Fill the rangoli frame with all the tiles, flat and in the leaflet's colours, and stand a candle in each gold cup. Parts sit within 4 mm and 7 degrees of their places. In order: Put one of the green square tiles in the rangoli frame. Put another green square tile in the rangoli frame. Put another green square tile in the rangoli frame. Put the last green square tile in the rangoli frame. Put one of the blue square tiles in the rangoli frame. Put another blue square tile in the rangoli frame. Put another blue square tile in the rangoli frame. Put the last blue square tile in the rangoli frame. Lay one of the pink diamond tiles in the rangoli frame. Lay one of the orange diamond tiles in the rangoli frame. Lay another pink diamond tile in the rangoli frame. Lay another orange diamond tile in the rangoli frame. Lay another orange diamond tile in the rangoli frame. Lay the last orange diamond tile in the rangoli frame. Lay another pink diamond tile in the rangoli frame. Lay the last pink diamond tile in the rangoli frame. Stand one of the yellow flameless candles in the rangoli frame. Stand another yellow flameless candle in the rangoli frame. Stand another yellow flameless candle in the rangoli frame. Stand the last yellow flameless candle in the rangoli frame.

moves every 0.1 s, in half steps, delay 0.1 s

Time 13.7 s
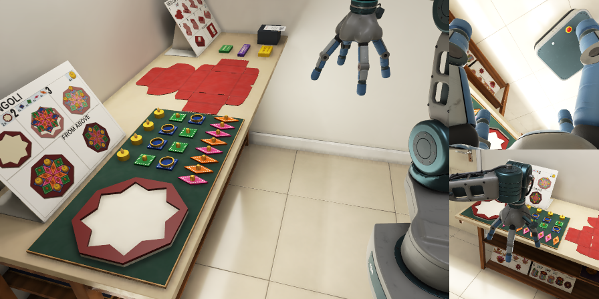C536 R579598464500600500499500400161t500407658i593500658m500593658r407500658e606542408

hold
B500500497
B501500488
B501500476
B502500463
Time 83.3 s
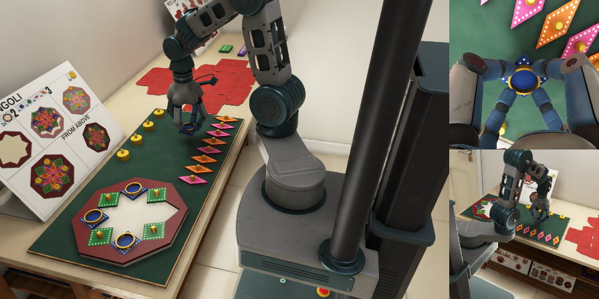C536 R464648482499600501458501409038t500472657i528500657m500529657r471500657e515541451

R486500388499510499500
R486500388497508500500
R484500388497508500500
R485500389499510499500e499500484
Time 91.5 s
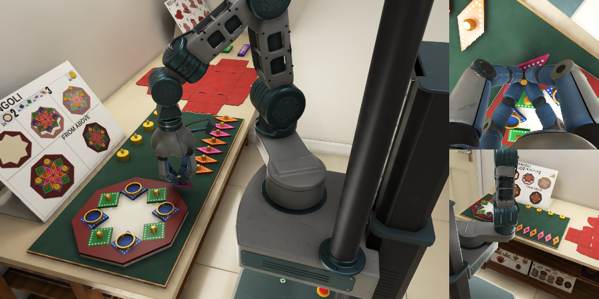C536 R461649423500600501447500415010t500484656i515500657m500514657r486500657e517540442

R436496411500536500500
R438500413500538500500
R438502415499538501500
R445512426499536501500
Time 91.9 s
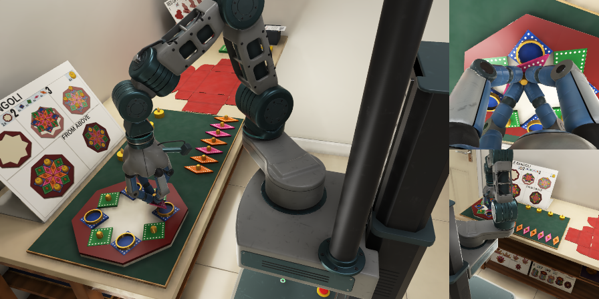C536 R447648404501600501426501432010t500484656i515500657m500514657r486500657e502543433

R456522437499534501500
R470526457499528501500
R481522474499518501500
R492514489500510503500
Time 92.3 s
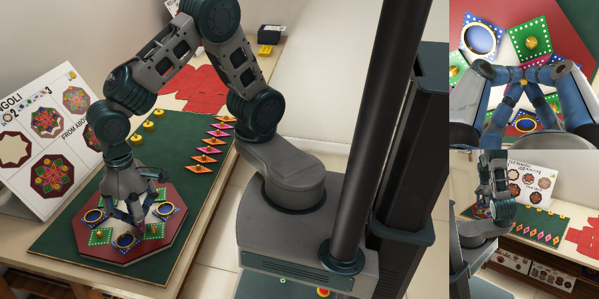C536 R439653392501600500413501452010t500484656i515500657m500514657r486500657e488547424

hold
R500500500500500500500
hold
hold
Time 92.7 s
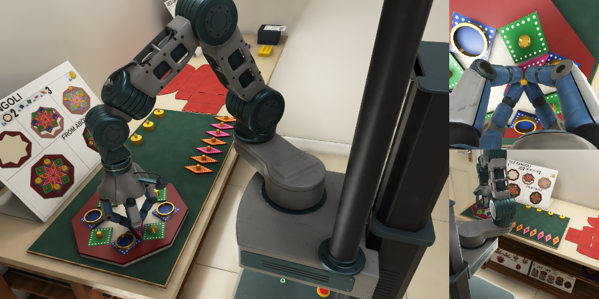C536 R438653392500600500412500453010t500484656i515500657m500514657r486500657e488547423

R500506500
R500510500i491499496m499492496r508499496
R499512501
R499510501
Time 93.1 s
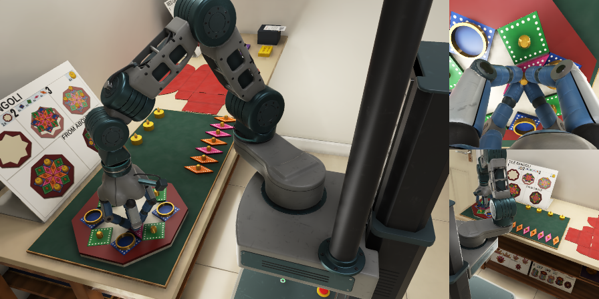C536 R438655391500600500412500453010t500484656i515500657m500513656r486500657e487547423

R500506500
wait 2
Ri491499496m499492496r508499496
Ri491499496m499492496r508499496
Rt500502499i496499498m500496498r504499498
R500500500t500501500i500500499m500501500r501500500
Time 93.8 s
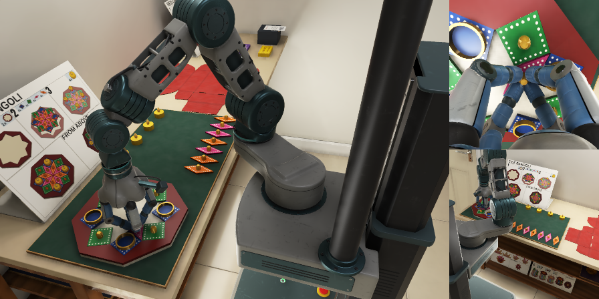C536 R438656392500600500412500453011t500484657i515500657m500514657r486500657e487548422

R500502500t500498500i502500500m500502500r498500500
Rt500498500i502500500m500502500r498500500
R501494501
R501482504500498500500
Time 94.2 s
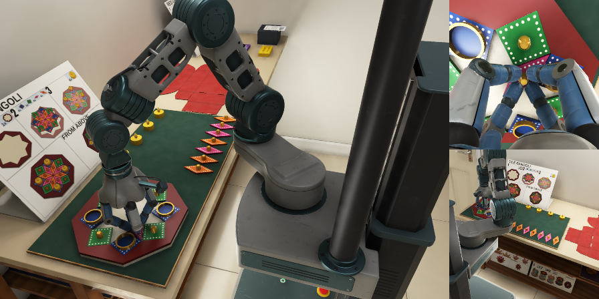C536 R438656392500600500412500453015t500482657i518500657m500516657r484500657e487548423

R507470513500492500500i501500500m500502500r497500500
R517462526500484500500m500503500
R530464546500476500500t500499500i501500500
R543474567500472500500t500499501i501500500m500502501
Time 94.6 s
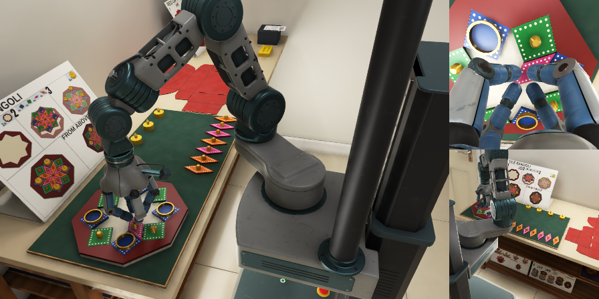C536 R440650395500600500416500446017t500482657i519500657m500518657r482500657e491545426

R551486581500468500500r499500500
R557494587500468500500
R559498590501468499500
R559500593501468499500
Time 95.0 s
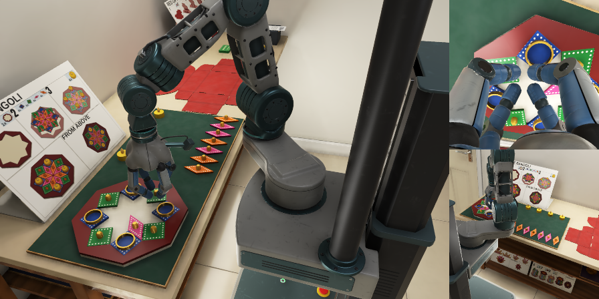C536 R453647415499600500433499426020t500481658i519500657m500519658r481500657e508541438

R559500593501470499500
R559500593501470499500
R556500590501468499500
R554500584501468499500
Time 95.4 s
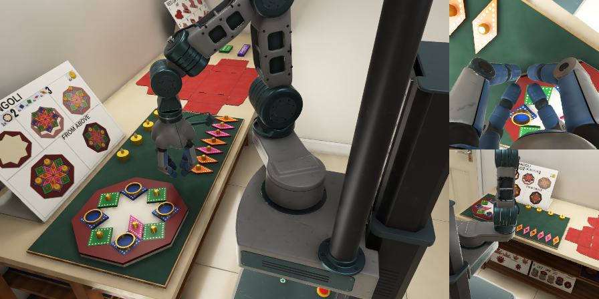C536 R465647435499600500451500413020t500481658i519500657m500519658r481500657e523540444

R547502572501470499500
R537508556501472499500
R522512537500480500500
R511514520500490500500
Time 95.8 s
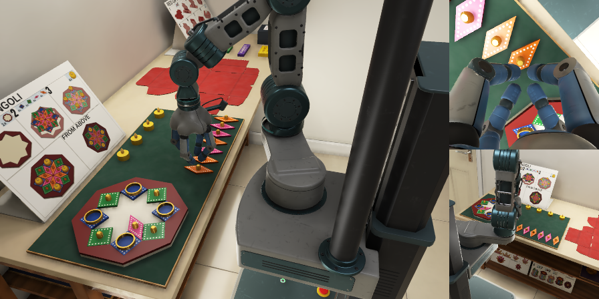C536 R473648447500600500469500405020t500481658i519500657m500519658r481500657e530540446

R504512507501496499500
R501506501501498499500
hold
hold
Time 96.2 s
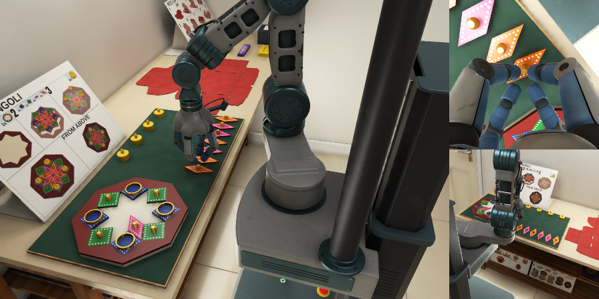C536 R473650448500600500471500404020t500481658i519500657m500519658r481500657e530540446

hold
R499512499
R499524499e484506501
R499532499e482510501
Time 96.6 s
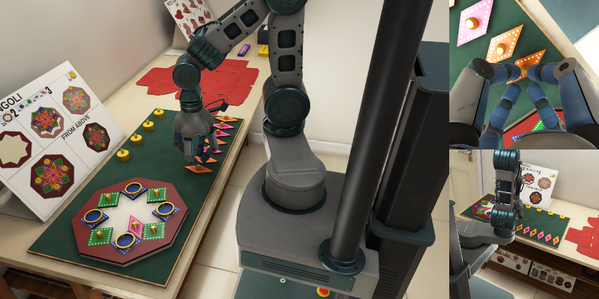C536 R473652448500600500471500404020t500481658i519500657m500519658r481500657e528540446

R500532500
R500528500
R500520500
R501510499
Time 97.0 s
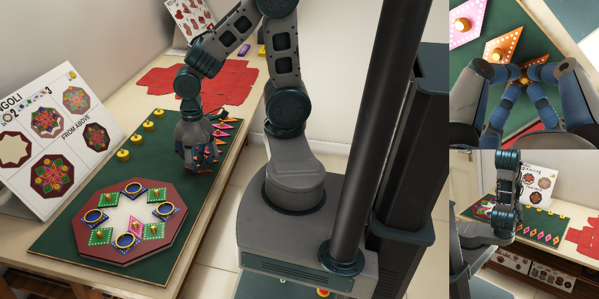C536 R473658448500600500471500404020t500481658i519500657m500519658r481500657e524541446

hold
hold
Rt500506500i496500501m500495500r504500501
hold
Rt500501499i495500500m500499499r504500500
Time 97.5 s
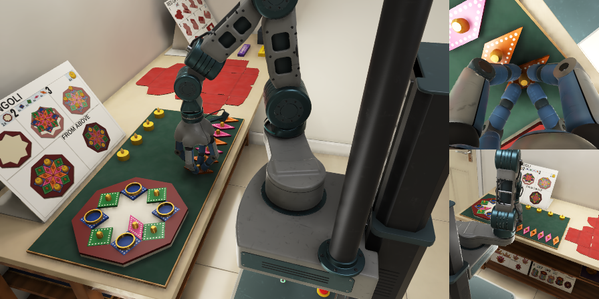C536 R473658448500600500471500404018t500481659i517500658m500519658r482500658e524541446

Ri494500500m500499499r506500500
Rt500503498i499500499m500496498r501500499
Rt500507498i495500497m500492497r505500497
Rt500509497i490500494m500488495r510500494
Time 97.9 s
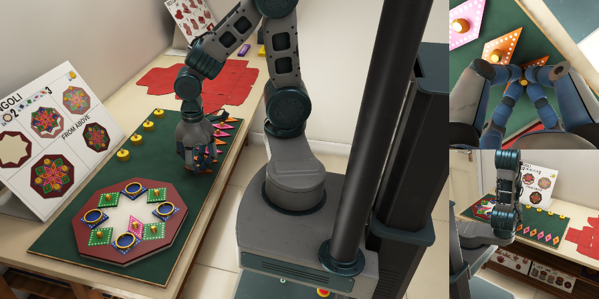C536 R473658448500600500471500404015t500483657i515500658m500517657r485500658e524541446

hold
R499500499
R494490491i491500496
R486476480
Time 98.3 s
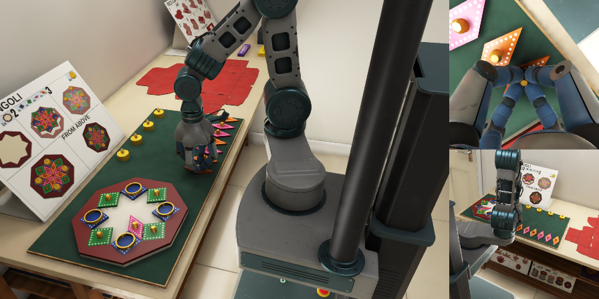C536 R473658447500600500471500404010t500486657i515500657m500515657r485500657e524541446

R475462460
R466456441
R453462423
R446474410
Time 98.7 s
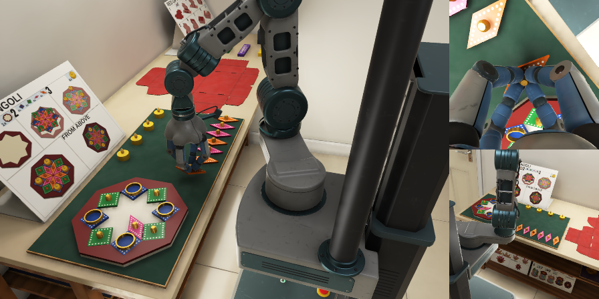C536 R467650438500600500471500404010t500486657i515500657m500515657r485500657e525541445

R441488404e442510475
R442496403e434512469
R445500403e431512463
R441502404
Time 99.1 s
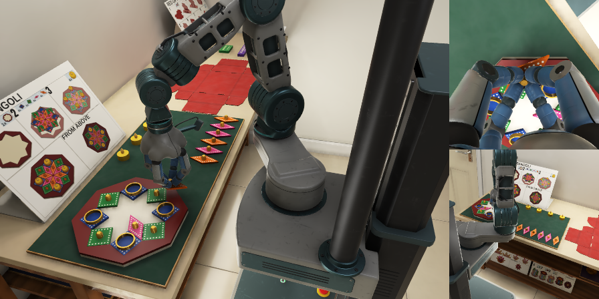C536 R456648418500600501471501404010t500486657i515500657m500515657r485500657e513542440

R450502417
R460502433
R470512454
R481522471
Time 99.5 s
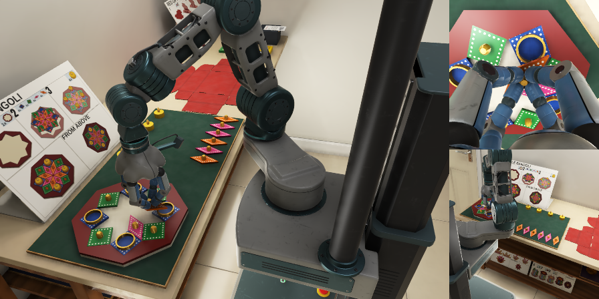C536 R445649400501600500471501404010t500486657i515500657m500515657r485500657e498545430

R493526487
R499522496
R500514500
hold
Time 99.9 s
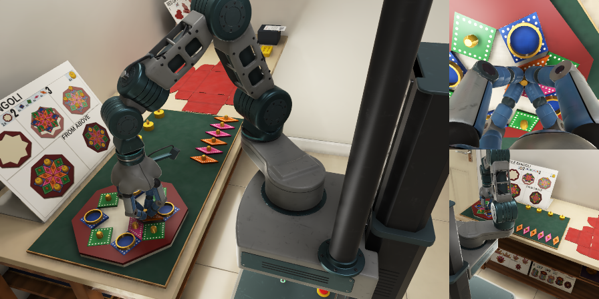C536 R444653398500600500471500404010t500486657i515500657m500515657r485500657e495546428

hold
hold
R500504500
R500510500
R501512501t500507497r508500496
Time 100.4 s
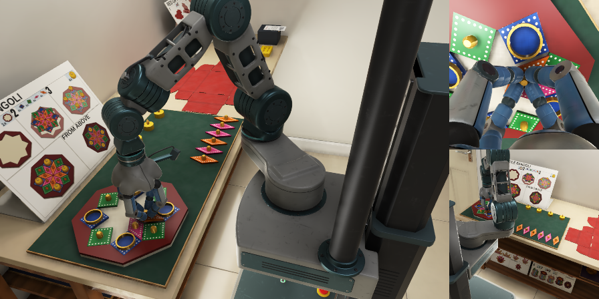C536 R444654399500600500471500404010t500486657i515500657m500515657r485500657e495547428

R501510501
hold
hold
hold
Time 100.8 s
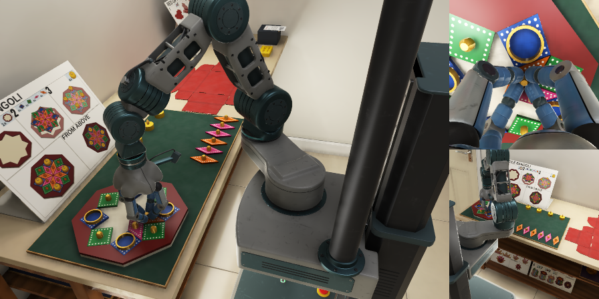C536 R444656399500600500471500404010t500486657i515500657m500515657r485500657e494547428

R499500499t500503498i495500498m500495498r504500498
R499502499t500500499i500500499m500499500r501500500
R500502500t500498500i502500500m500502500r498500500
R501498501t500496500i504500500m500504500r496500500
R503488503t500497500i503500500
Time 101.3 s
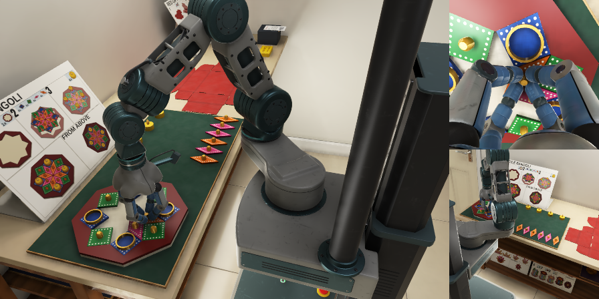C536 R444656399500600500471500404014t500484657i517500658m500516657r484500657e494547428

R504478507m500502500r498500500
R511466520
R519460540t500499500
R533468563
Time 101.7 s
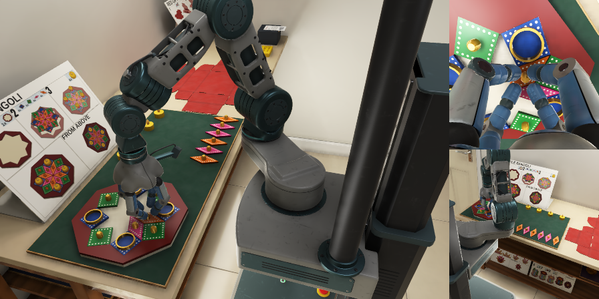C536 R446651402500600500471500404019t500481657i519500658m500519657r481500657e500545432

R542482581r499500500
R548492593
R549496600
R551500601
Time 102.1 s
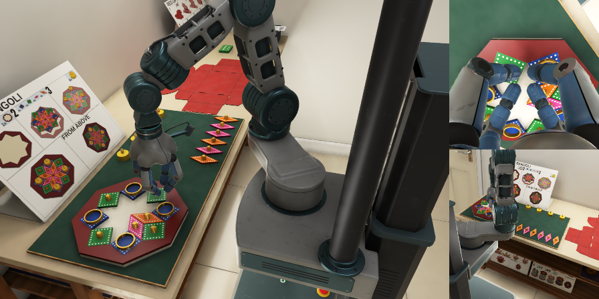C536 R453647416500600500471500404019t500481657i519500658m500519657r481500657e510542439

R551500601
R551500601
R551500601
R552500600
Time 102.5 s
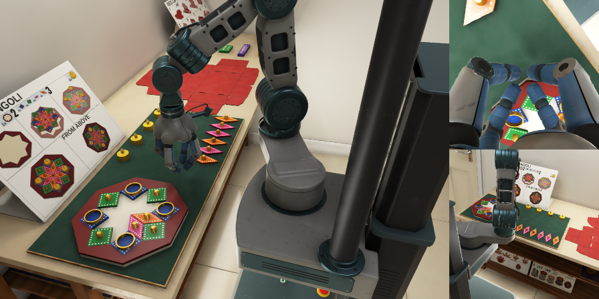C536 R464647438500600500471499404019t500481657i519500658m500519657r480500657e523541445

R552500600
R548500596
R544500588
R536506571
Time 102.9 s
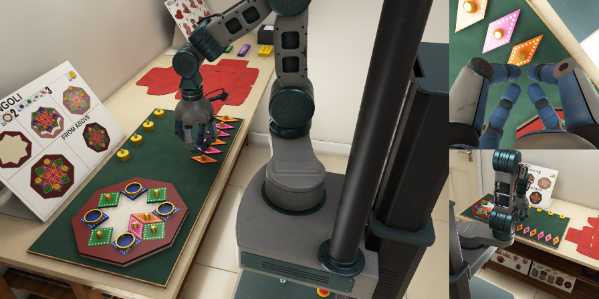C536 R476647461500600499471499404019t500481657i519500658m500519657r480500657e534541447

R526510553
R515514530
R505514511
R501508504
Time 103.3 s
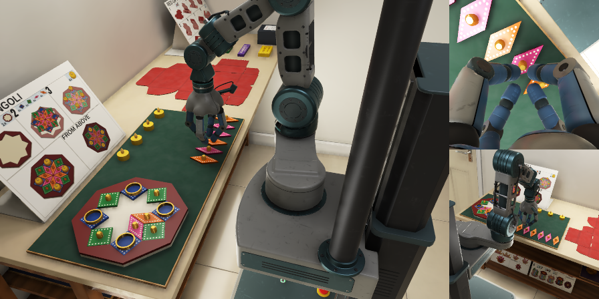C536 R480649471500600500471500404019t500481657i519500658m500519657r480500657e534541448

R499502501
hold
hold
hold
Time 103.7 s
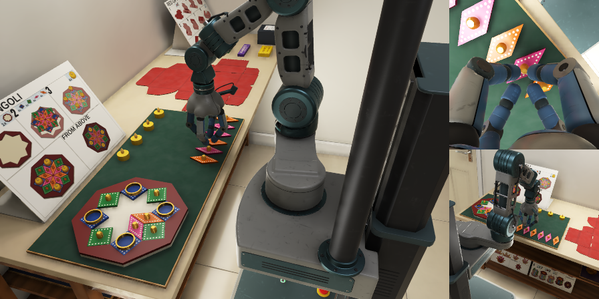C536 R480650471500600500471500404019t500481657i519500658m500519657r480500657e533541449

R500512500
R501524499
R501532499
R500532500
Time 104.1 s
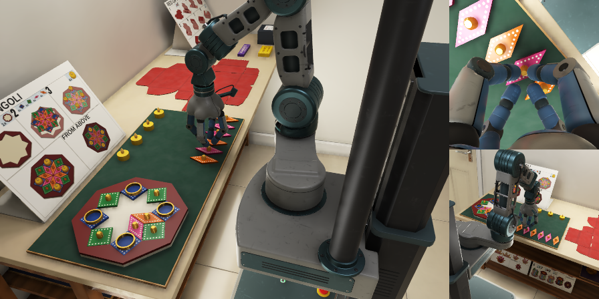C536 R480653471500600500471500404019t500481657i519500658m500519657r480500657e530542450

R500528500
R500518500e493508507
R500508500
hold
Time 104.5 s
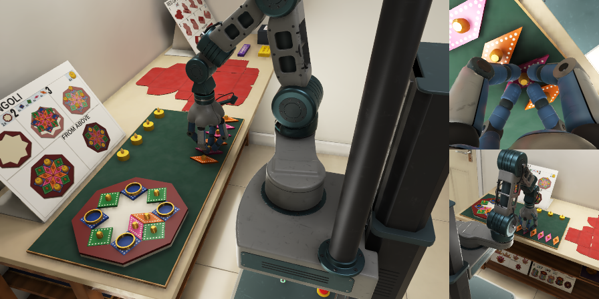C536 R480658471500600500471500404019t500481657i519500658m500519657r480500657e528542451

hold
R500502500
Ri501500500
Rt500504500i495500500m500495500r504500500
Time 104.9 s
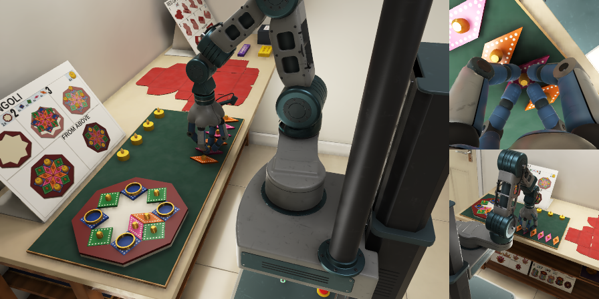C536 R480658471500600500471500404019t500481657i519500657m500519657r481500657e528543451

Ri496500500
Rt500504500i496500500m500500499r504500500
Rt500499500i495500500m500501499r504500500
Rt500501500i499500500m500496499r501500500
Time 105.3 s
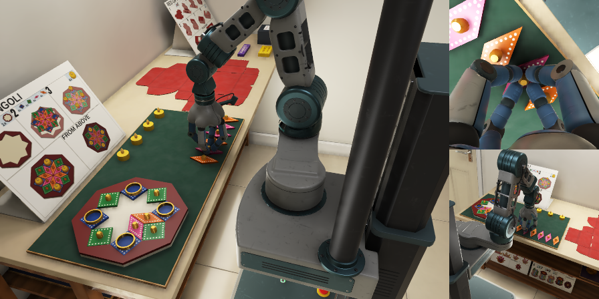C536 R480658471500600500471500404016t500483657i515500658m500518658r484500658e528543451

Rt500504498i495500497m500491497r505500497
Rt500507497i491500495m500488495r509500495
Rm500491496
R499496499t500505498
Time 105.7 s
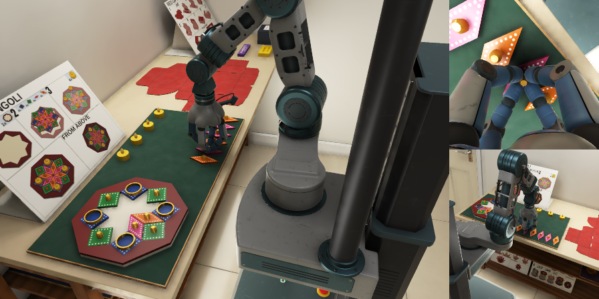C536 R480658471500600500471500404011t500485657i515500657m500514657r485500657e528543451

R497484497500498500500i492500496
R493468487500492500500
R484456471500486500500
R471458453500478500500
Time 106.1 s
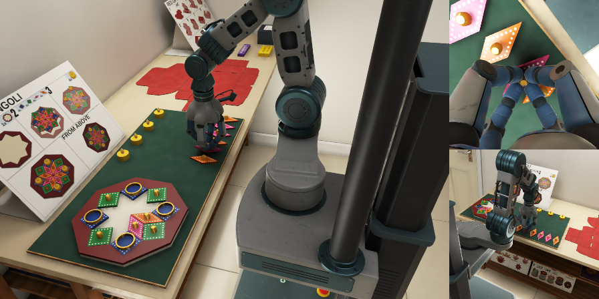C536 R479653468500600500476500403011t500485657i515500657m500514657r485500657e531542449

R459468431500472500500
R450482417499472499500
R445492409499472499500
R442498406500470500500
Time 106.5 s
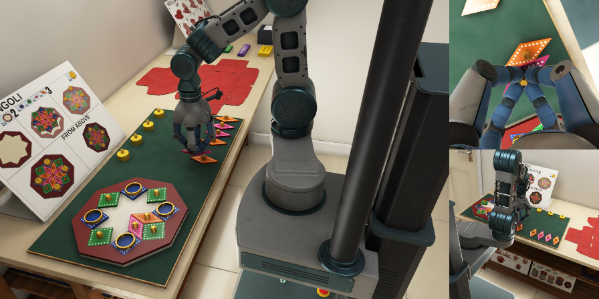C536 R469648452500600500496500400011t500485657i515500657m500514657r485500657e528541446

R444500404500470500500
R444502404499470501500
R444500404497470500500
R444500404499472499500
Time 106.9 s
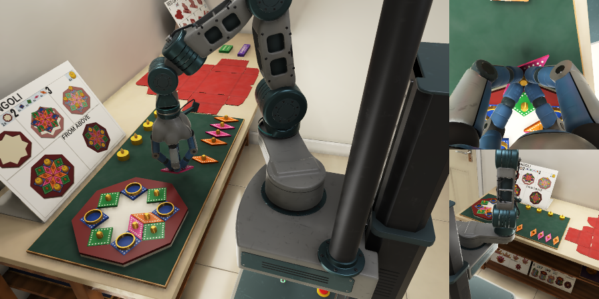C536 R457648432500600500518500402011t500485657i515500657m500514657r485500657e515542443

R442500406500472500500
R446508413499470501500
R456518426499470501500
R468524444499476501500e455516471
